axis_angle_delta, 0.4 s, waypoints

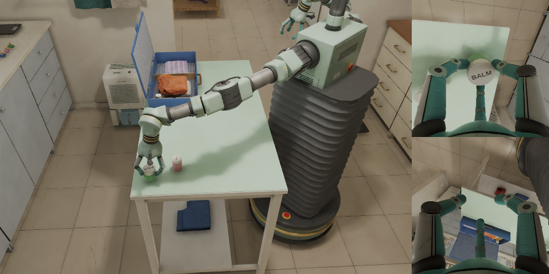R 379 -223 1080, 34 13 -93, -56 82 -9, 60, tips 0 -38 147, 33 19 147, -33 19 147. L 207 865 901, 3 17 -99, 11 98 17, 46, tips 0 31 146, 27 -16 146, -27 -15 146. Base. Camera -601 1302 1855, 55 -51 -66, -68 -73 -1

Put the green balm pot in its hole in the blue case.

right position: 0.0 0.0 0.0; rotation: 1.00 0.07 0.04 0.1; gripper: 6.0; thumb: 0.0 0.0 0.0; index: 0.0 0.0 0.0; middle: 0.0 0.0 0.0
left position: 0.4 -0.8 2.7; rotation: -0.06 -0.14 0.99 3.1; gripper: 3.2; thumb: 0.0 -1.0 -0.3; index: -1.4 0.8 -0.5; middle: 1.4 0.8 -0.5
base: 0.0 0.0 0.0
